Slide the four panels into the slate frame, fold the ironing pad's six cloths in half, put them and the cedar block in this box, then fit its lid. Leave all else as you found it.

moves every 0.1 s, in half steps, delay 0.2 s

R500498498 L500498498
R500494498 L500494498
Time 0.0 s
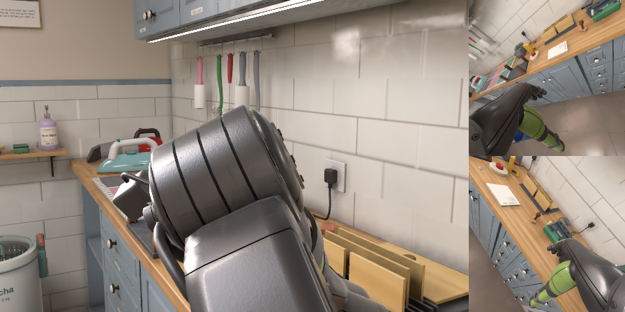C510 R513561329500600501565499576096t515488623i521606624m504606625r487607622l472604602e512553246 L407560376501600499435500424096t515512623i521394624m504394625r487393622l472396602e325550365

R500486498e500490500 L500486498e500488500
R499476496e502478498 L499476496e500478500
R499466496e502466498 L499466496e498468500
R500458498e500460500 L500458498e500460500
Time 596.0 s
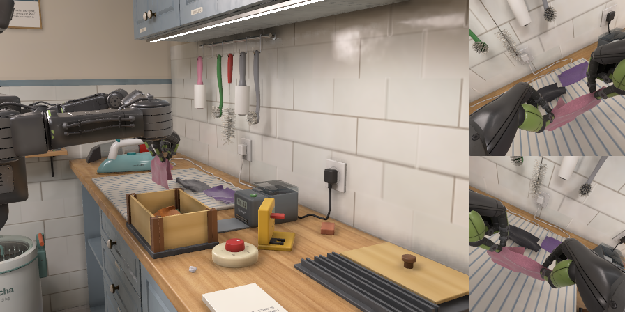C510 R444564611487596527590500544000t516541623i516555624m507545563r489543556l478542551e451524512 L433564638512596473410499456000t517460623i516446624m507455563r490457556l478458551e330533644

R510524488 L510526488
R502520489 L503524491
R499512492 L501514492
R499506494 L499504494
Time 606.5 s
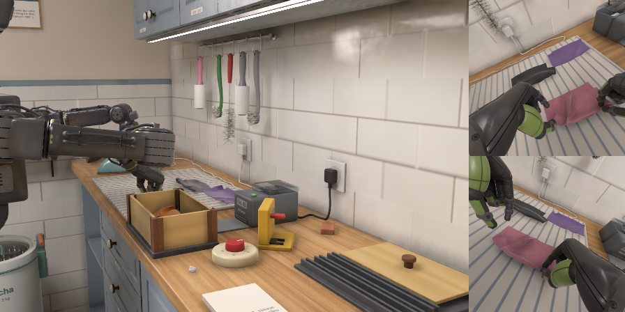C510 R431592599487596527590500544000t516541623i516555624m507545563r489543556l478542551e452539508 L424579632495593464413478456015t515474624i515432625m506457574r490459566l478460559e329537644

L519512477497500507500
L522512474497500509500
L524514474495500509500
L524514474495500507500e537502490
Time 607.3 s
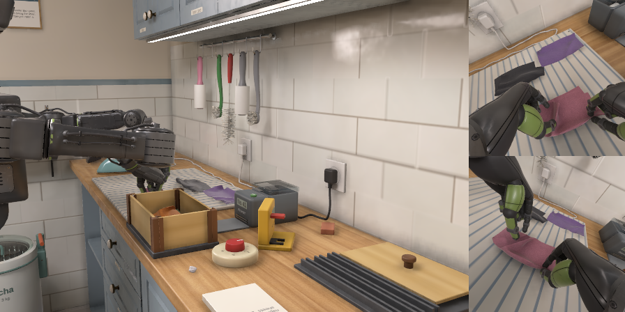C510 R431592599487596527590500544000t516541623i516555624m507545563r489543556l478542551e452539508 L432586624485590459415467458015t515474624i515432625m506457574r490459566l478460559e342539640

L499516496500500500500
L499510496
Lt500496499i500504499
L500498498t501489498i501510498m500500498r500500497l501500498
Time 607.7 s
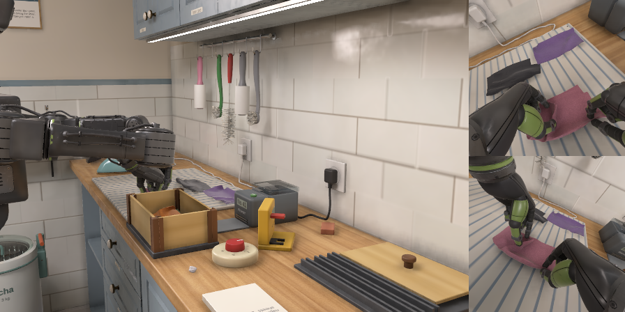C510 R431592599487596527590500544000t516541623i516555624m507545563r489543556l478542551e452539509 L433591623485590459416467458015t515474624i515432625m506457574r490459566l478460559e342541640

Lt502484496i502515496m500500497
Li502512497m500500497r500500497l501500497
Lt499510502i498491502m500500502r500500502l500500502
Lt499514504i498486504m500500502r500500502l500500502
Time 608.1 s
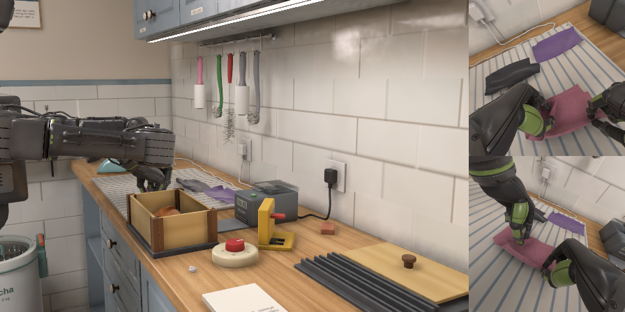C510 R431592599487596527590500544000t516541623i516555624m507545563r489543556l478542551e452539509 L433591623485590459415467458000t516461621i517445622m506457571r490459563l479460557e342541640

L500498498t499512503m500500502r500500502
L500500498t500504501i500497501m500499501r500500501l500500501
L499502496
L499502496i499499500
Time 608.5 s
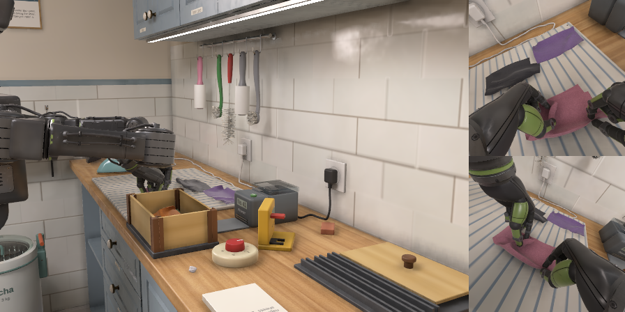C510 R431592599487596527590500544000t516541623i516555624m507545563r489543556l478542551e452539509 L433591623485590459415467458014t515474624i515433626m506457573r490459565l479460559e342541640

hold
Li499498500
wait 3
L496502501i500497500
L495502505
L492500511
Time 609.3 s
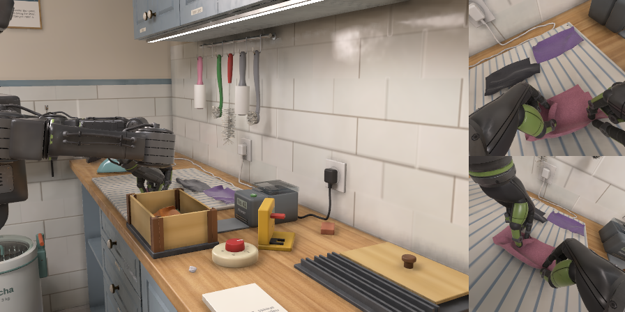C510 R431592599487596527590500544000t516541623i516555624m507545563r489543556l478542551e452539508 L433592623485590459415467458014t515474625i515434625m506456574r490459566l479461560e342541640

L490500516i499497501
L491502518
L490502516
L488502516i499496501
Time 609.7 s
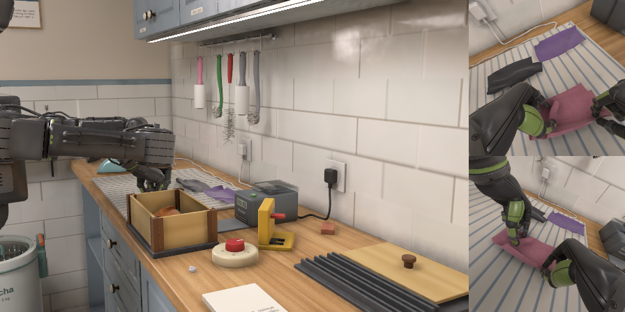C510 R431592599487596527590500544000t516541623i516555624m507545563r489543556l478542551e452539508 L432592627485590459415467458014t515474625i516434625m506456574r490459566l479461560e341541640

L486502516i498496501
L484502515i498496501
L484502515
L484502513
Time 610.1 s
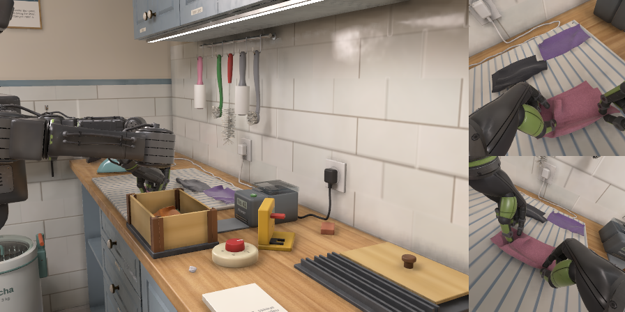C510 R431592599487595527590500544000t516541623i516555624m507545563r489543556l478542551e452539509 L429592630485590459415467458015t515474625i515433626m506456574r490459566l479461560e338541641

L484504513
L482502511
L481502509
L483502507i499497500
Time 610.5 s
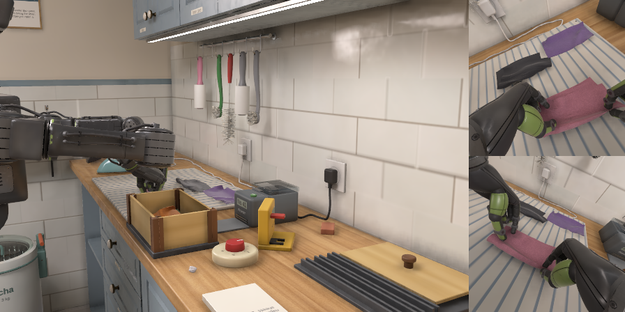C510 R431592599487595527590500544000t516541623i516555624m507545563r489543556l478542551e452539509 L426591633485590459415467458015t515474625i515433626m506456574r490459566l479461560e335541642

L486502504
hold
hold
hold
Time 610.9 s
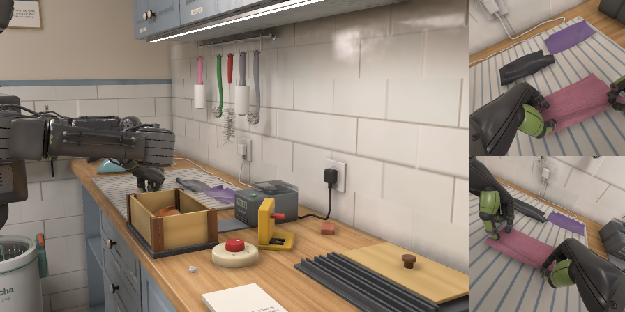C510 R431592599487595527590500544000t516541623i516555624m507545563r489543556l478542551e452539509 L424591635485590459415467458015t515474625i515432625m506456574r490459566l479461560e333541642

L500502498i499498500
L502502500
L506500501
L512500502
L512500502
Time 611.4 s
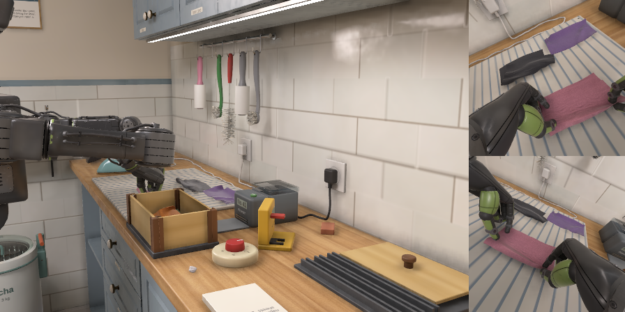C510 R431592599487596527590500544000t516541623i516555624m507545563r489543556l478542551e452539509 L425592635485590459415467458015t515474625i515434625m506456574r490459566l479461560e334541642

L510498500i499496501
L508498499i499495501
hold
Li499495501
